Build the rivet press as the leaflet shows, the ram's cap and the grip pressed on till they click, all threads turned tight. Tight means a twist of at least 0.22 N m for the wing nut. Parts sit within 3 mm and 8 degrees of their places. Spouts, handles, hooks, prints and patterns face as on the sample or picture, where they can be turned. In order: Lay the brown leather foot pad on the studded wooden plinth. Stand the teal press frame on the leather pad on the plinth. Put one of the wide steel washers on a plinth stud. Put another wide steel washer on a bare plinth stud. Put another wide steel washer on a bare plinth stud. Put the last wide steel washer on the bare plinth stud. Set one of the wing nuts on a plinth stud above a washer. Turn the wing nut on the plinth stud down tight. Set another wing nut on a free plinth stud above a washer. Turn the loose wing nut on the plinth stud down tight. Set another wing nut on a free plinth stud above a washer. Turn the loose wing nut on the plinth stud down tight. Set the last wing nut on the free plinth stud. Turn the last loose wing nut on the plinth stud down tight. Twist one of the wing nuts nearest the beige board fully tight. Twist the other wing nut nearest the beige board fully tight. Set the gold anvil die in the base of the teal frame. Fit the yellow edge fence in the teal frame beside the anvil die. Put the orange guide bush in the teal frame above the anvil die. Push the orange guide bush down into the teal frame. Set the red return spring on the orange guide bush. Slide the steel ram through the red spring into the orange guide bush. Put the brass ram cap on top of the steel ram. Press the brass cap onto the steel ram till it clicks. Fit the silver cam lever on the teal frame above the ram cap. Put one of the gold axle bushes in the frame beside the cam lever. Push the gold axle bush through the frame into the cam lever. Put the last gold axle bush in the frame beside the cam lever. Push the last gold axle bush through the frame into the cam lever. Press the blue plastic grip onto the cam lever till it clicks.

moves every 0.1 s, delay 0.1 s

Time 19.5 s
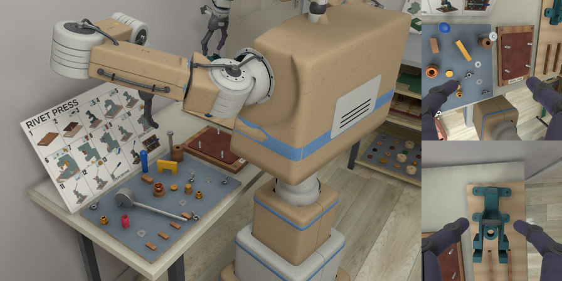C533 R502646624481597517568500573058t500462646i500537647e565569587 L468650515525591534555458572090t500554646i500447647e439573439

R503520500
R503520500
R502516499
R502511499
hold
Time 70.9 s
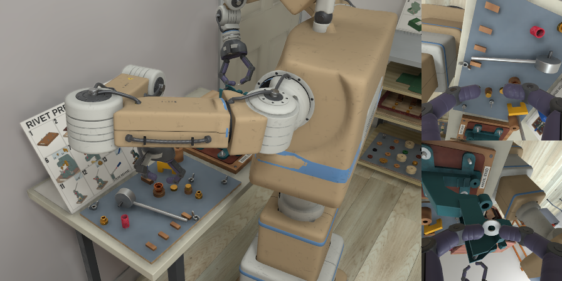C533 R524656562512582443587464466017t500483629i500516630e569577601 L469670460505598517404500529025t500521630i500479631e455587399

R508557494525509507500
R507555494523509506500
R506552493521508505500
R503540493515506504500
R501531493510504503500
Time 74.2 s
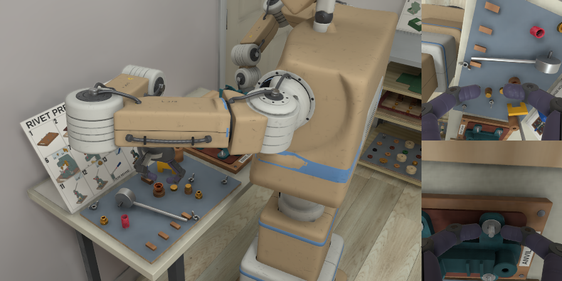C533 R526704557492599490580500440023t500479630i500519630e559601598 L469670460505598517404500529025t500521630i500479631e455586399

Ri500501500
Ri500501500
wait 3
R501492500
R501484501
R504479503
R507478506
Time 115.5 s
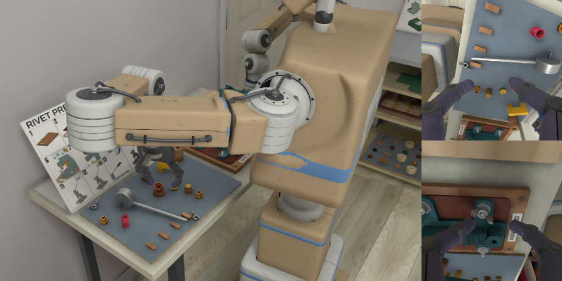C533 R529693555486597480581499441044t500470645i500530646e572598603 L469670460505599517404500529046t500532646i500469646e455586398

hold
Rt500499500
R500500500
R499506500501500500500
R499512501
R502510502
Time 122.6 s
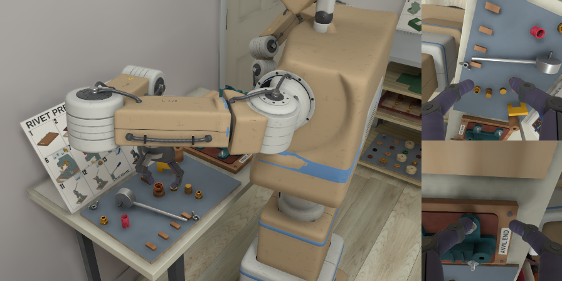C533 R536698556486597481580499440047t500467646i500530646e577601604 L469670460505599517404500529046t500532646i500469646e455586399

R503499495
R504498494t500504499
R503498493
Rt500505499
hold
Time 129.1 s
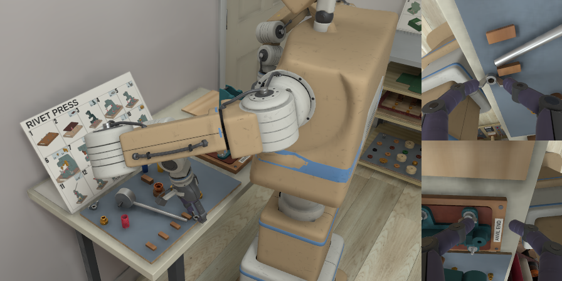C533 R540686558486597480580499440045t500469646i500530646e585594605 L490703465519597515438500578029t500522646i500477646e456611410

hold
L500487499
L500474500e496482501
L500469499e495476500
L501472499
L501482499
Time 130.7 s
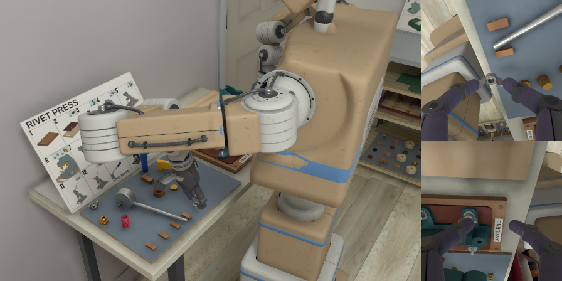C533 R540686558486597480580499440045t500469646i500530646e585594605 L490690465519597515438500578029t500522646i500477646e454602410

B497488485
B493475468
B488463453
B485456443
B484451437
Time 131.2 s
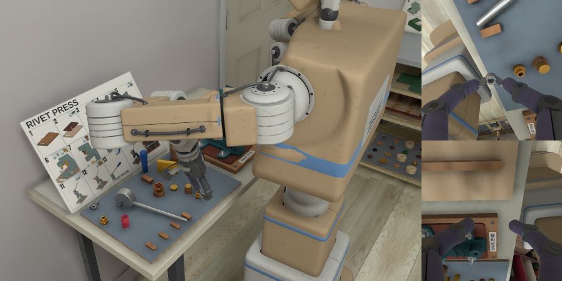C533 R554686566485597482575499434045t500469646i500530646e604594610 L496690478521597514445500583029t500522646i500477646e457602427

B484450435
B485453440
B488461450
B492473465
B495485480
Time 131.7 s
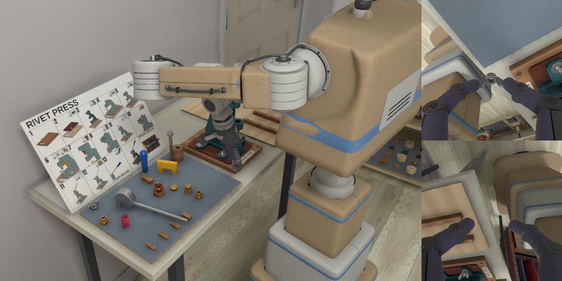C533 R596687584481597485559499419045t500469646i500530646e652594615 L520690510522597508464500593029t500522646i500477646e469602468

R497498497
L499500498
hold
hold
hold
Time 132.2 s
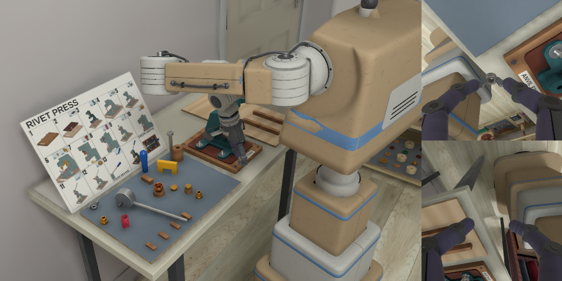C533 R602686585481597486556499417045t500469646i500530646e659594615 L523691513523597508467500594029t500522646i500477646e472602473

hold
hold
L498499500500499500500
L491498507500494500500
L482496516500488500500
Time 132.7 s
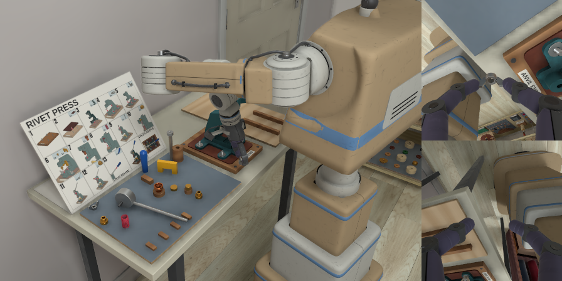C533 R602686585481597486556499417045t500469646i500530646e659594615 L524690514523597508467500594029t500522646i500477646e472602474

L471494526500481500500
L462493534501476500500
L458493537501473500500
L456492539500472500500
L458492537500473500500
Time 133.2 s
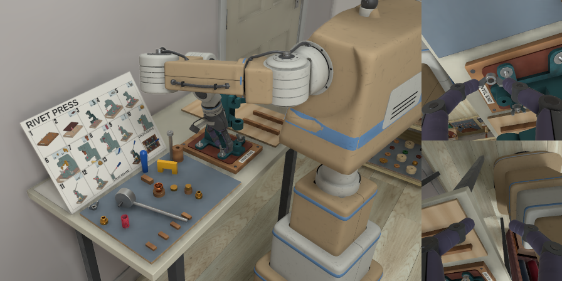C533 R602686585481597486556499417045t500469646i500530646e659594615 L507688529519597515436500577029t500522646i500477646e472600473

L462494535501475501500
L473501528501481501500
L485508522501487501500
L495514515
L502516508500498501500
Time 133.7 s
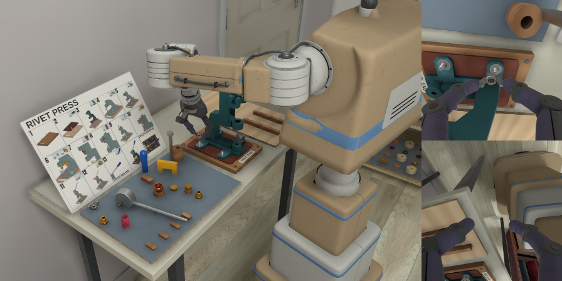C533 R602686585481597486556499417045t500469646i500530646e659594615 L490687545513597521412501548029t500522646i500477646e475601481

L503510503
hold
hold
hold
L500500500498500500500
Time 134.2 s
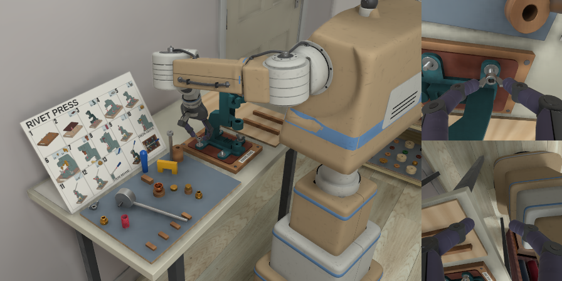C533 R602686585481597486556499417045t500469646i500530646e659594615 L490693549511597521410500545029t500522646i500477646e477604484

L501501501496500500500
L501502500
L501504499498500501500
L501506499
L500506499
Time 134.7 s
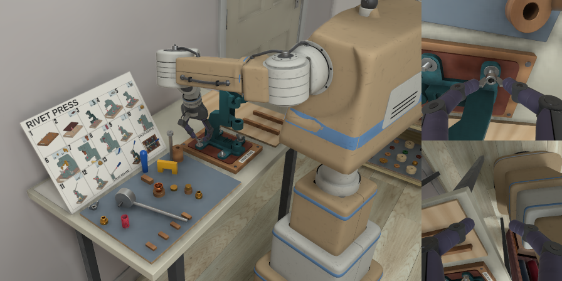C533 R602686585481597486556499417045t500469646i500530646e659594615 L490694549511598517411502545029t500522646i500477646e480604488

L500504498
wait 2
L500500499t500492497i500513496
Lt500501500i500501500
Lt500502500i500498500
Lt500504500i500496500
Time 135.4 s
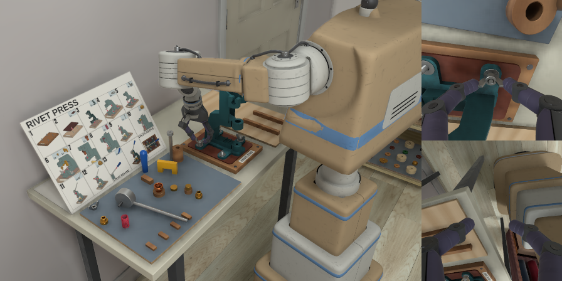C533 R602686585481597486556499417045t500469646i500530646e659594615 L490696549510598517411502545030t500523646i500476646e481605488

Lt500507500i500494500
Lt500507500i500494500
Lt500504500i500497500
hold
Li500501500
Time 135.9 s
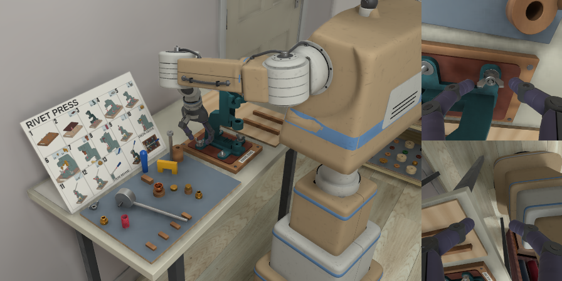C533 R602686585481597486556499417045t500469646i500530646e659594615 L490697549510598517411502545045t500531646i500469646e481605488

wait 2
L498499497503509499500
L494499495506517499500
L488499494504514499500
L483499496
L481499501
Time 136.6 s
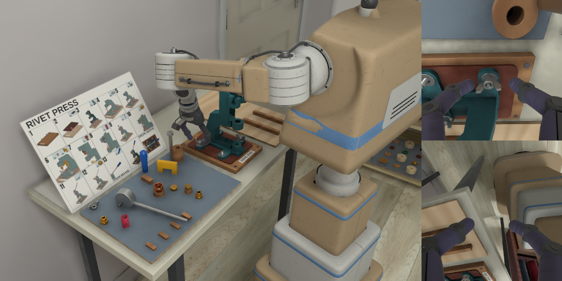C533 R602686585481597486556499417045t500469646i500530646e659594615 L488697548514597519419500559044t500531646i500470646e479605485

L482499505
L487498510
L492498514
L499499517
L506499517
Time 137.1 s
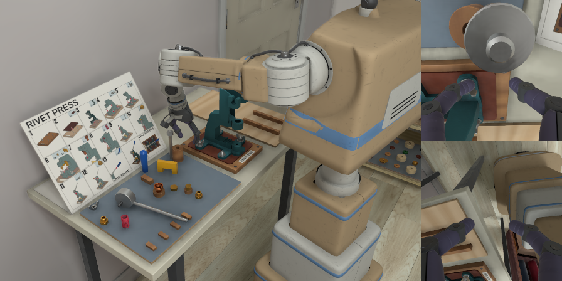C533 R602686585481597486556499417045t500469646i500530646e659594615 L480697552515597519420501559044t500531646i500470646e482605491

L513499513
L518499506
L521499497
L520500488i500498501
L512500480i500496501e485498482
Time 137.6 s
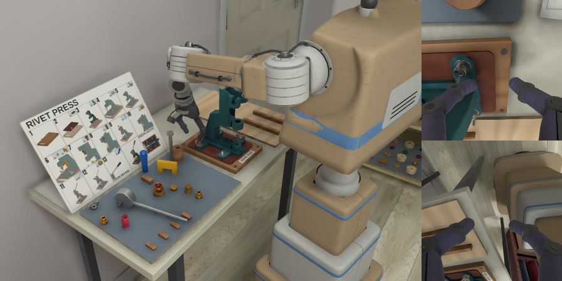C533 R602686585481597486556499417045t500469646i500530646e659594615 L486697558515597519420501559041t500531646i500473646e486605496

L502499477i500495501
L492499479
L485499484i500497500
L482499493i500498500
L481499502
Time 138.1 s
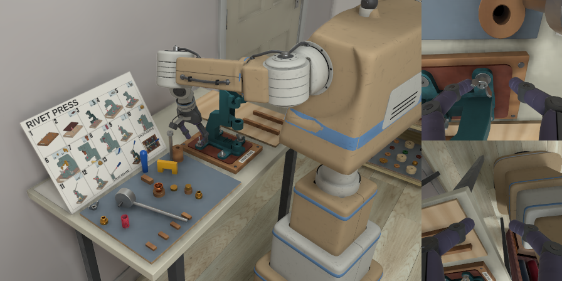C533 R602686585481597486556499417045t500469646i500530646e659594615 L486697549515597519419500559046t500531646i500468647e479604487

L486499510i500502500
L492499516i500504500
L500498517i500505500
L507498516i500506499
L514498511i500506499
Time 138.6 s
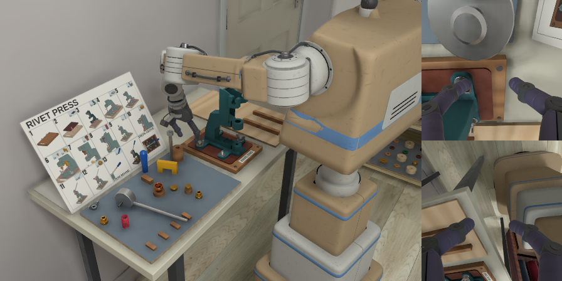C533 R602686585481597486556499417045t500469646i500530646e659594615 L480697555515597519419501559049t500531646i500466647e485605494

L520499505i500505499
L521500495i500502500
L519500486
L511500479i500495501
L502500477i500494501
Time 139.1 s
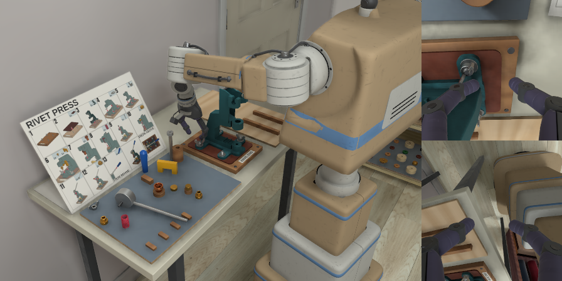C533 R602686585481597486556499417045t500469646i500530646e659594615 L488697556515597519419500559038t500531646i500476645e484605494

L492499480i500493501
L485499486i500494501
L481499495i500496501
L481498503
L486498511i500502500
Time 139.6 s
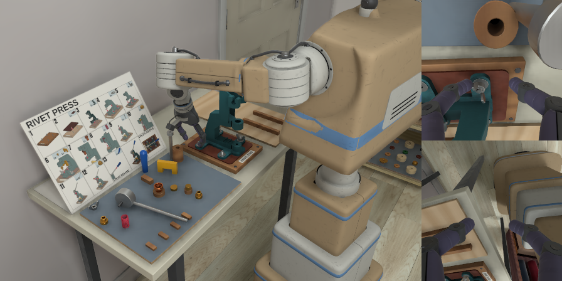C533 R602686585481597486556499417045t500469646i500530646e659594615 L484697549515597519419501559048t500531646i500466647e479605487

L493499516
L501499517i500506499
L508498516i500507499
L515498511i500507499
L520499504
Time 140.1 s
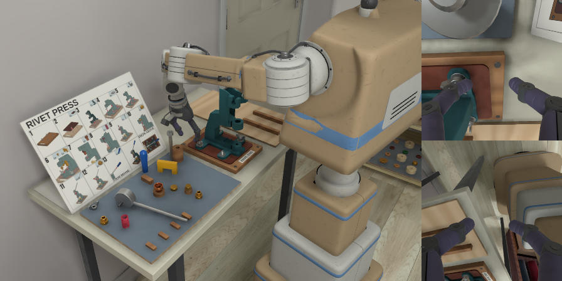C533 R602686585481597486556499417045t500469646i500530646e659594615 L480697556515597519419501559047t500531646i500467647e487605496

L521500494
L518500485
L510499479i500496500
L501499477i500494501
L491500480i500494501
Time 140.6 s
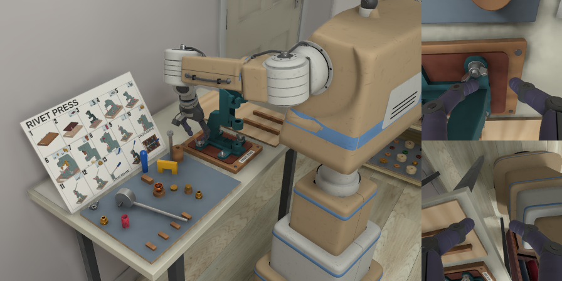C533 R602686585481597486556499417045t500469646i500530646e659594615 L489697554515597519419500559039t500531646i500475646e483605491

L484500486i500494501
L481499496
L482498505
L487498512
L494499516i500504499
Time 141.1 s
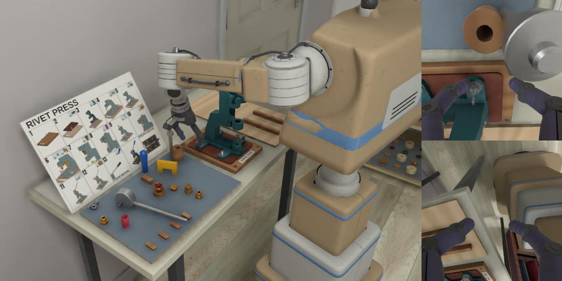C533 R602686585481597486556499417045t500469646i500530646e659594615 L481698550515597519419501559049t500531646i500465647e480605488

L502498517i500505499
L509498515i500507499
L516498510
L520499503i500504500
L521500493
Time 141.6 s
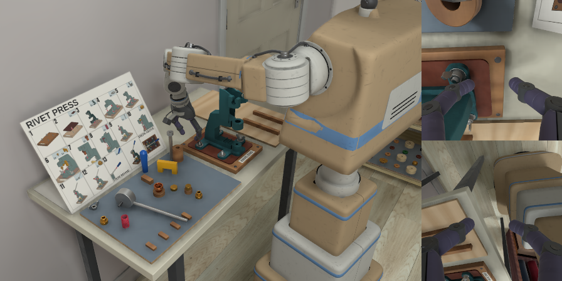C533 R602686585481597486556499417045t500469646i500530646e659594615 L482697558515597519420501559043t500531646i500471646e487606497

L517500484
L508500479i500496501
L500500479i500494501
L497499486i500493501
L498499493i500494501
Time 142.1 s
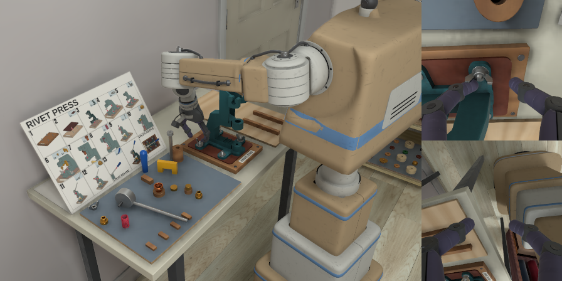C533 R602686585481597486556499417045t500469646i500530646e659594615 L488698552515597519419500559041t500531646i500474646e481606489

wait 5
Li500501500
hold
hold
L497498497
L494497496i500502499
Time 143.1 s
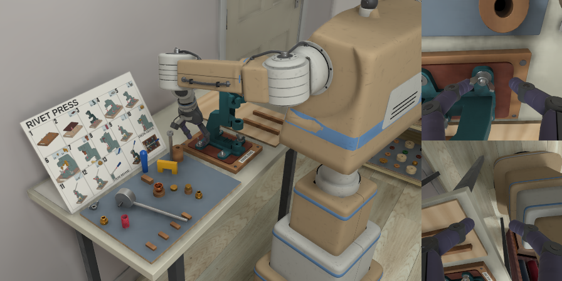C533 R602686585481597486556499417045t500469646i500530646e659594615 L488698551515597519419501559046t500531646i500468647e480606488

L493498496
L494498496i500503499
L496498496i500504499
Li500505499
Li500506499
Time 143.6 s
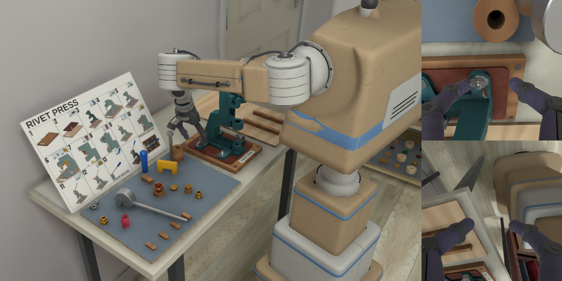C533 R602686585481597486556499417045t500469646i500530646e659594615 L485697550515597519419501559048t500531646i500466647e480606487

Li500507499
L498499498
L497499498i500508498
L495499499i500509498
L494499499
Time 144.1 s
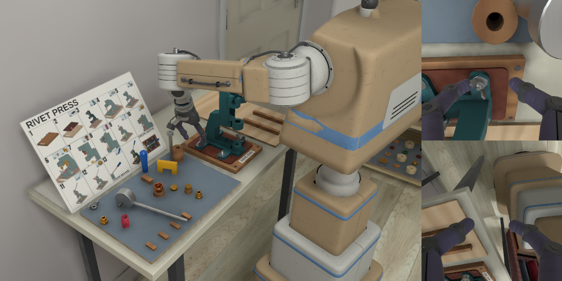C533 R602686585481597486556499417045t500469646i500530646e659594615 L485697550515597519419501559047t500531646i500467647e480606487

L493499499i500510498
Li500511498
Li500513498
Li500514498
Li500515497
L496498498i500516497
hold
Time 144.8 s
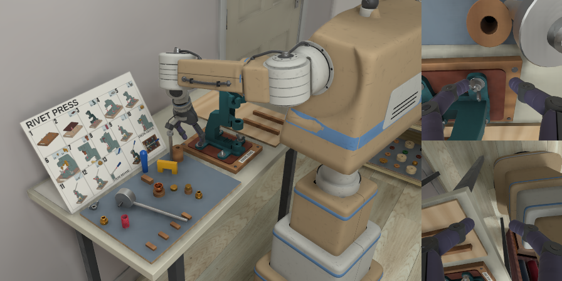C533 R602686585481597486556499417045t500469646i500530646e659594615 L484698550515597519419501559049t500531646i500465647e480606488

L495498499i500517497
Li500518497
Li500519496
L496498499501500501500i500520496
Li500521496
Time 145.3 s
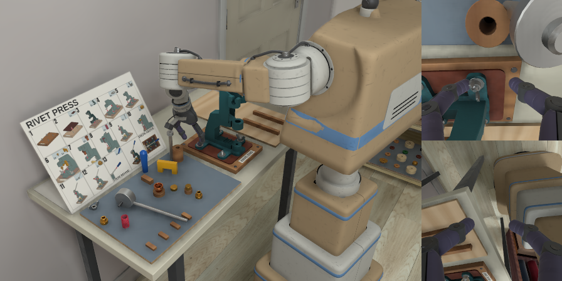C533 R602686585481597486556499417045t500469646i500530646e659594615 L484697550515597519419501559049t500531646i500465647e480606488

Li500522495
Li500522495
Li500523495
hold
L495498499i500524494
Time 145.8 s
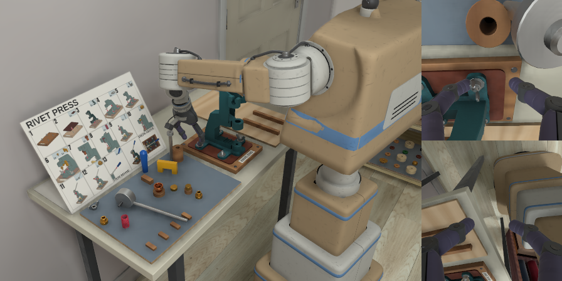C533 R602686585481597486556499417045t500469646i500530646e659594615 L484697550515597519419501559048t500531646i500466647e480606488

L494498499
hold
Li500525493
hold
hold
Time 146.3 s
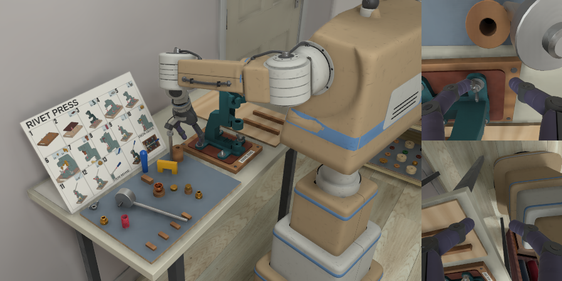C533 R602686585481597486556499417045t500469646i500530646e659594615 L483698550515597519419501559047t500531646i500467647e480606487

L494498499i500526492
L493498499
Li500526492
Li500527492
hold
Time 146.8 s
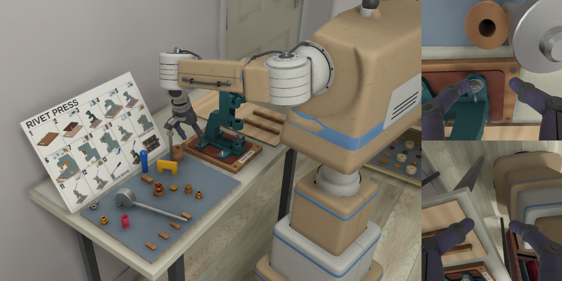C533 R602686585481597486556499417045t500469646i500530646e659594615 L483698550516597519419501559047t500531646i500467647e480606487

hold
L498498497i500528491
L501497495
L501497495
hold
